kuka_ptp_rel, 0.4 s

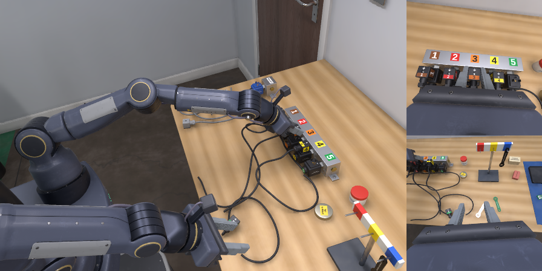R joints -20 -3 -37 127 157 -8 -5, 451 -331 224, 71 -1 -71, 0 -100 0, 46. L joints -9 85 34 27 103 -41 34, 820 -11 94, 70 -9 -71, -12 -99 0, 27. Torso joints 505. Camera 351 -639 835, 17 70 -69, 92 -37 -15

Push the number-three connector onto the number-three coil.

L: PTP_REL {A1 0.36, A2 1.02, A3 -0.34, A4 -0.10, A5 -0.46, A6 1.03, A7 0.52}
L: GRIP(0.0)
